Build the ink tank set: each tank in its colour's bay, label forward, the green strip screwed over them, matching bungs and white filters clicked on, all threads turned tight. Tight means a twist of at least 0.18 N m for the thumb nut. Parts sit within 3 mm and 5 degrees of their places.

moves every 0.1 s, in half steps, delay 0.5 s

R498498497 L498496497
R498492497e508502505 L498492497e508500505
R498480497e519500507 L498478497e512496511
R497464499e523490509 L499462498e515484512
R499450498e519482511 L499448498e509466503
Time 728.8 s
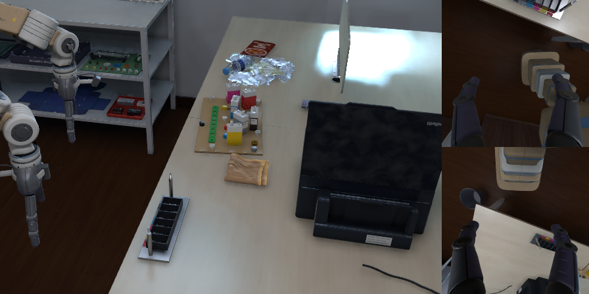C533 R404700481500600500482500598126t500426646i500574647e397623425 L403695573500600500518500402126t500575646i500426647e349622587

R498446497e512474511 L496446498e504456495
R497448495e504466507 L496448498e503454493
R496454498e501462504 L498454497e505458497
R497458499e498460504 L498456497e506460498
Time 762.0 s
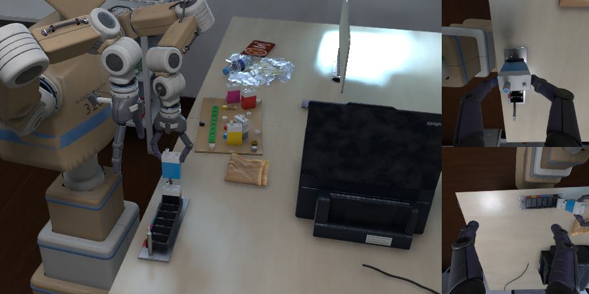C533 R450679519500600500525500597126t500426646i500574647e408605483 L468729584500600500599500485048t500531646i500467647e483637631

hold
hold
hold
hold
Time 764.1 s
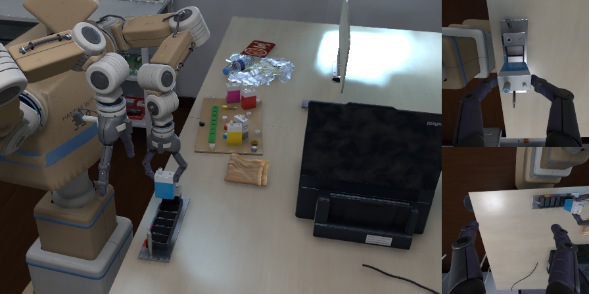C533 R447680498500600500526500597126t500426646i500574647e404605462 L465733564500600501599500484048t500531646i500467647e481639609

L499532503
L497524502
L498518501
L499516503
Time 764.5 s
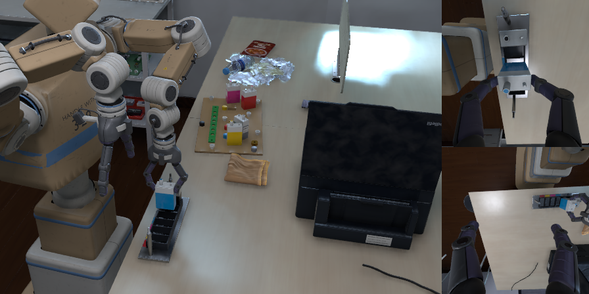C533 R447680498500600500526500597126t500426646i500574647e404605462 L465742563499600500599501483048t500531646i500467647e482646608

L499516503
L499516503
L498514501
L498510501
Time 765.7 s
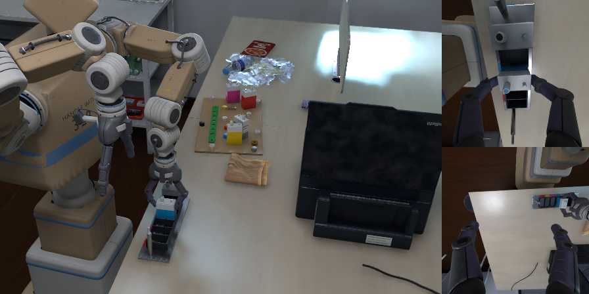C533 R447680498500600500526500597126t500426646i500574647e404605462 L466756563499600500599501483048t500531646i500467647e482656606

L498468504t500505500i500495500
L500442507500498500500t500508500i500494500
L512432530500492500500t500506500i500496500e514448536
L524438559500482500500t500503500e520448561
L535458583500472500500e528464584
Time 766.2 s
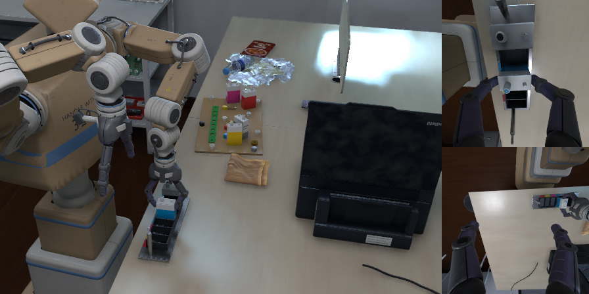C533 R447680498500600500526500597126t500426646i500574647e404605462 L466756563499600500599501484050t500533646i500466647e482656606

L540484598500464500500
L543496603501458502500
L543500603503454501500
L542498601502450499500
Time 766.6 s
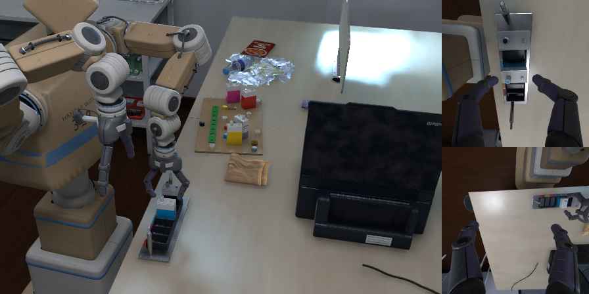C533 R447680498500600500526500597126t500426646i500574647e404605462 L466746566500600500599500488062t500540646i500461647e483649609

L542498601502448499500
L542500601501446502500
L545500602500442500500e484502604
L543500603502438499500e477502601
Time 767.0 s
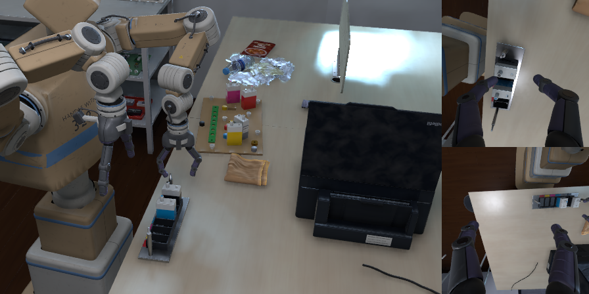C533 R447680498500600500526500597126t500426646i500574647e404605463 L475741585499600499599501513063t500540646i500460647e489645630

L543498603502438499500e470504593
L543500603502438499500e465510589
L545500602502436499500e463510579
L543500599502438499500e463508567
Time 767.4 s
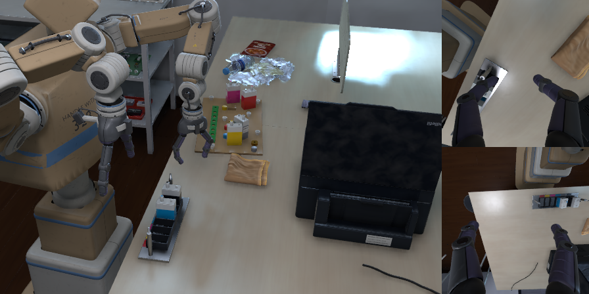C533 R447680498500600500526500597126t500426646i500574647e404605462 L484741606499600500587501549063t500540646i500460647e490646653

L543498599502438499500e463508557
L543498599500440500500e465510549
L542498601502440499500
L543498599502442499500
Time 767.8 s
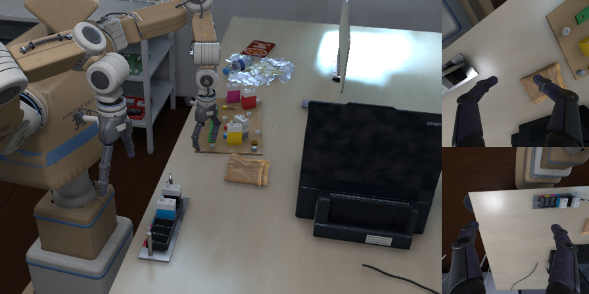C533 R447680499500600500526500597126t500426646i500574647e404605462 L494742629500600500556501583063t500540646i500460647e483647675

L544498600502442499500
L544498600502446499500
L543498599502450499500
L542498597502456499500
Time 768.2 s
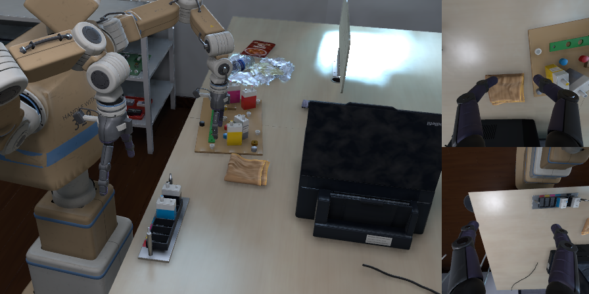C533 R447679499500600500526500597126t500426646i500574647e404605462 L504742650499600499513501599063t500540646i500460647e475649688

L540498595502458499500
L534498578503464498500
L525498557503470498500
L515496531503482498500
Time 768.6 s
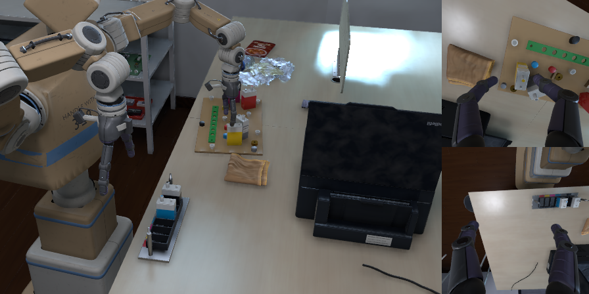C533 R447679499500600500526500597126t500426646i500574647e404605462 L513743672499600499471501596063t500540646i500460647e470652694

hold
hold
hold
hold
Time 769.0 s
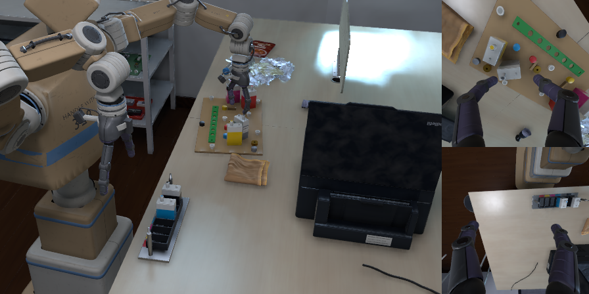C533 R447679499500600500526500597126t500426646i500574647e404605462 L522743692499600499443501582063t500540646i500460647e472654692

hold
L498496497
L496496493
hold
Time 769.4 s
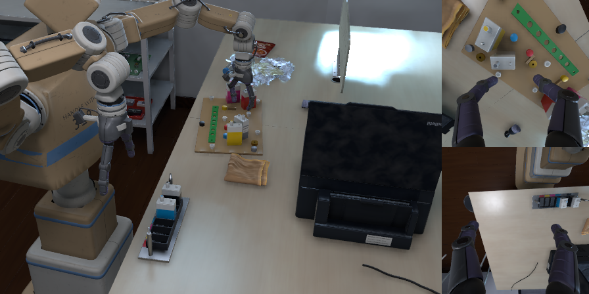C533 R447679499500600500526500597126t500426646i500574647e404605462 L524743696500600500436500577063t500540646i500460647e473654691

hold
hold
hold
hold
hold
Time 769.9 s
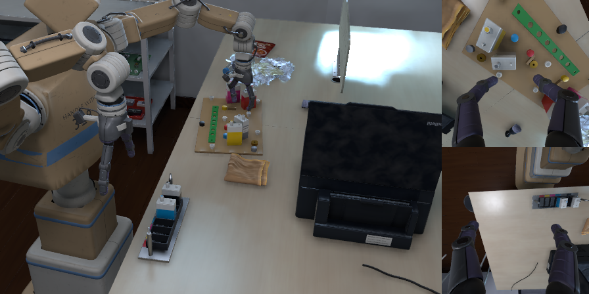C533 R447679499500600500526500597126t500426646i500574647e404605462 L524743695500600500437500577063t500540646i500460647e473654691

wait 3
L498496482500502500500e506492494
L498496468500504500500
L499494462500506500500
L498496468
L499496479500502500500
hold
hold
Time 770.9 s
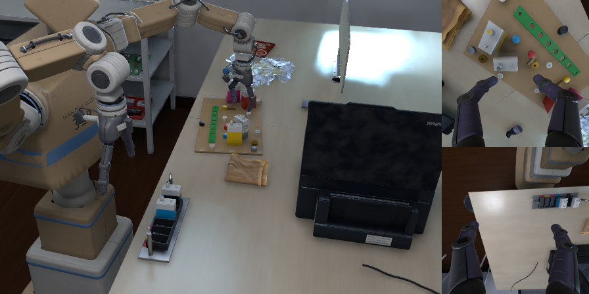C533 R447679499500600500526500597126t500426646i500574647e404605462 L524743693500600500437500578063t500540646i500460647e473654691

hold
hold
hold
hold
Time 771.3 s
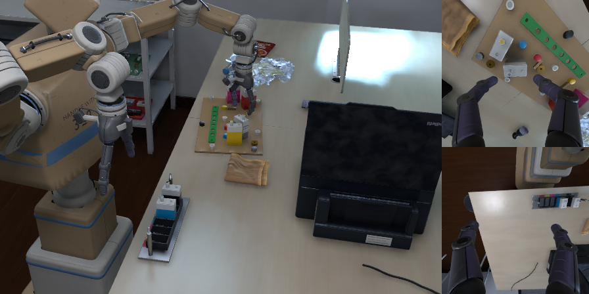C533 R447679499500600500526500597126t500426646i500574647e404605462 L524743688500600500439500580063t500540646i500460647e474653690

L497514499
L497530499
L497538499
L496536498
L496532498
L497526499
L497520499
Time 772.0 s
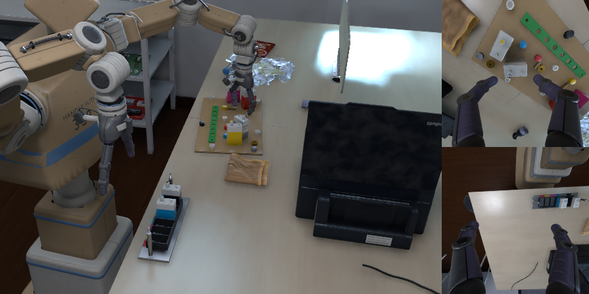C533 R447679499500600500526500597126t500426646i500574647e404605462 L524744688500600500439500579063t500540646i500460647e474653690

L497514499
hold
hold
L496496498
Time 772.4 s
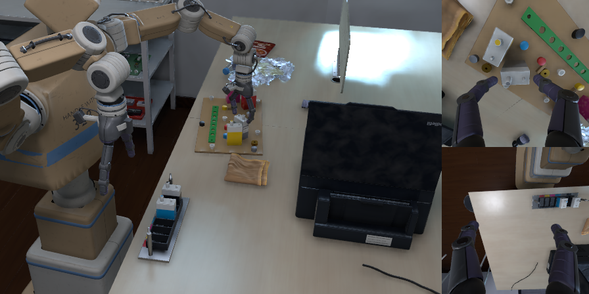C533 R447679499500600500526500597126t500426646i500574647e404605462 L524753688500600500439500579063t500540646i500460647e476658688

hold
Lt500495500i500505500
L497496499500502500500
L497496499500504500500t500495500i500505500
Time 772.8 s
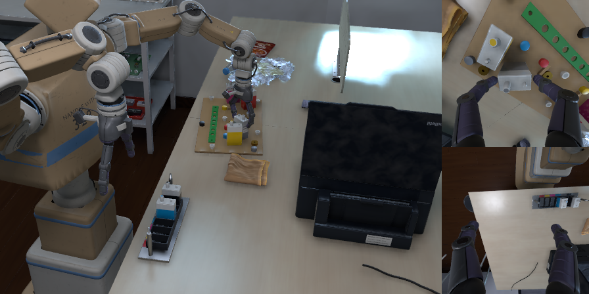C533 R447679499500600500526500597126t500426646i500574647e404605462 L524756688500600500439500579063t500540646i500460647e476660688

L496496498500504500500t500495500i500505500
Lt500495500i500505500
L497496499500502500500t500495500i500505500
L497496499500504500500t500496499i500507498
L499496498500504500500t500489497i500519495
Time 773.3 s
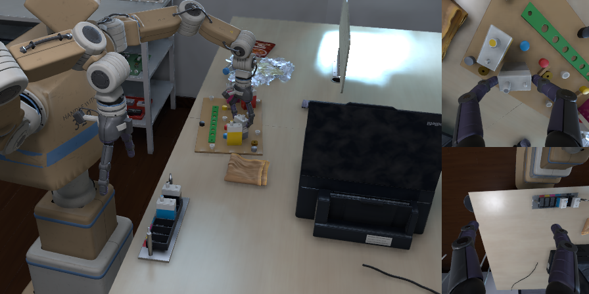C533 R447679499500600500526500597126t500426646i500574647e404605462 L524757688500600500440500580056t500536646i500464647e476660688

L499496498500504500500t500481495i500529491
L496494498t500480494i500530491
L496488498500504500500t500479494i500530491
L497466499t500479494
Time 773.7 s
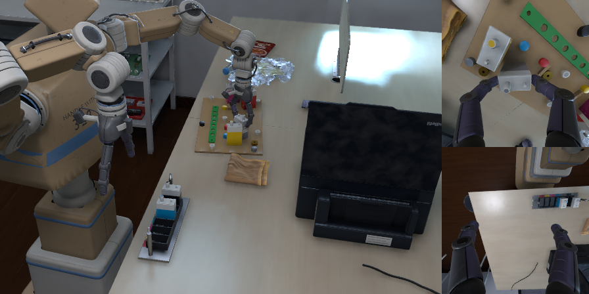C533 R447679499500600500526500597126t500426646i500574647e404605462 L524756688500600500442500581051t500533646i500466647e476660688

L497440499
L497412499
L494396494500502500500
L486400475500512500500
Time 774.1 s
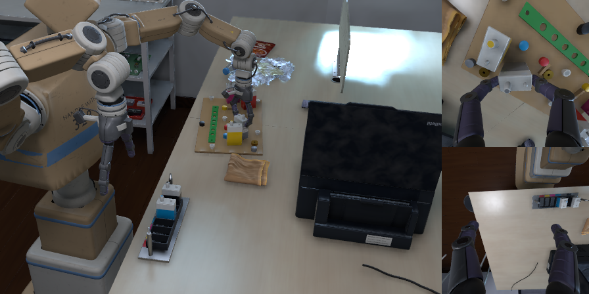C533 R447679499500600500526500597126t500426646i500574647e404605462 L524756688500600500444500583048t500532646i500468646e476660687

L474416453500524500500
L460450428500534500500e487472509
L453478409500540500500e492478503
L447494401501546502500
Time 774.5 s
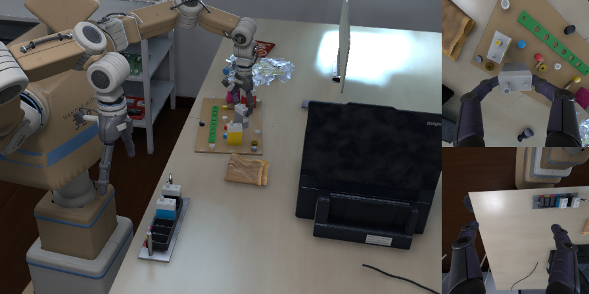C533 R447679499500600500526500597126t500426646i500574647e404605462 L524743688500600500445500583048t500532646i500468646e474654690

L449496400499550503500
L448496398498556501500e515476476
L447496401498558501500
L446494399498560501500
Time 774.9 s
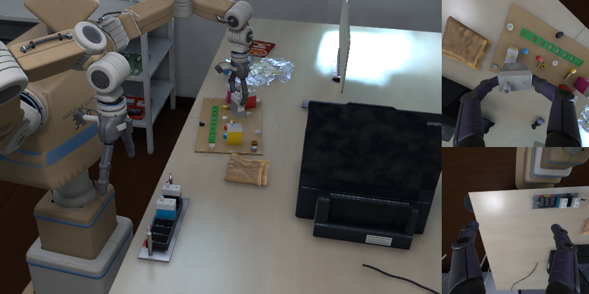C533 R447679499500600500526500597126t500426646i500574647e404605462 L519729677501600500462500593048t500532646i500468646e470646693

L447496401499562503500
L448496398498564501500
L448496398498566501500
L448496398498564501500e536480424
